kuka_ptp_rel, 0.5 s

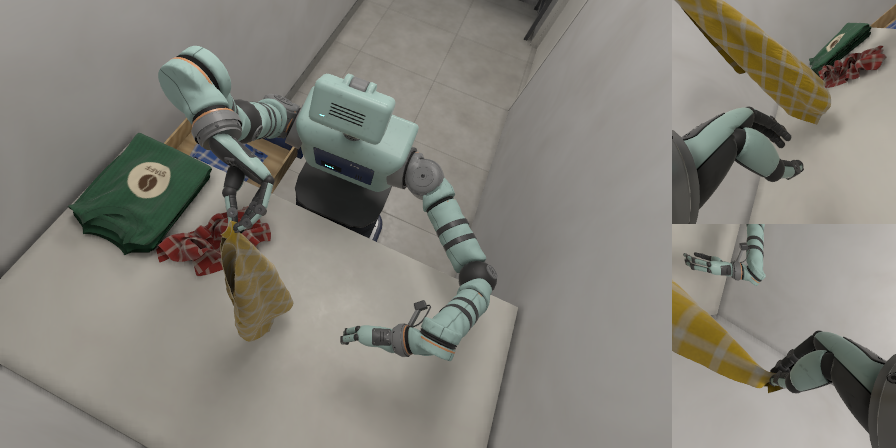R joints 144 26 -3 27 88 -99 -59, 614 -20 1442, 92 20 -35, -22 98 -1, 0, tips 13 32 105, 18 40 105, 4 40 105. L joints 78 64 -25 83 139 -94 -6, 601 210 1026, 8 -26 -96, -32 91 -27, 30, tips 12 -18 104, 18 -61 105, 3 -60 105. Torso joints 134. Base. Camera 787 141 1898, -45 -9 -89, -38 92 10

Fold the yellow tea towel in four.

R: PTP_REL {A1 0.07, A2 -0.01, A3 -0.09, A4 -0.31, A5 0.01, A6 0.18, A7 -0.24}
L: PTP_REL {A1 0.03, A2 -0.08, A3 -0.04, A4 -0.16, A5 -0.01, A6 -0.04, A7 -0.07}
L: GRIP(29.6)
